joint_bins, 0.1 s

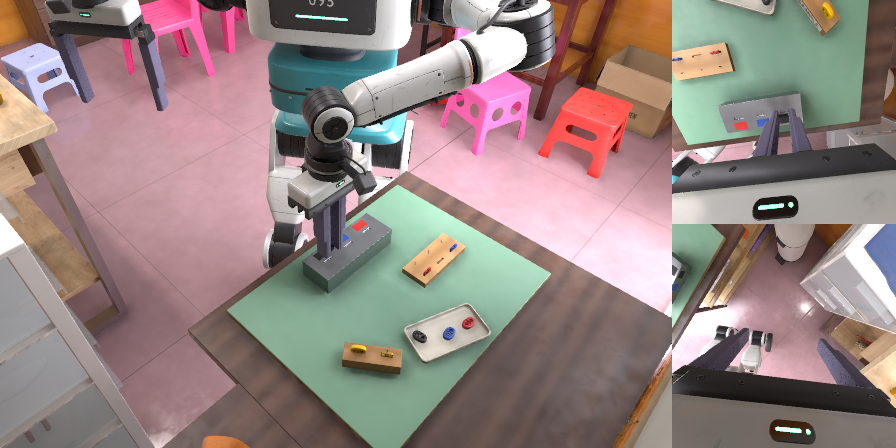R joints -24 129 40 108 -53 87 -141, 390 -297 270, 0 0 -100, 0 -100 0, 128. L joints 103 21 -109 86 -76 77 -62, 497 84 89, 0 0 -100, 83 -55 0, 18. Torso joints 303. Base. Camera 1078 211 728, -70 -14 -70, -19 98 0

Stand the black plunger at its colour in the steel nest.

128 128 128 128 128 128 128 255 127 128 128 128 127 127 128 20 128 128 128 128
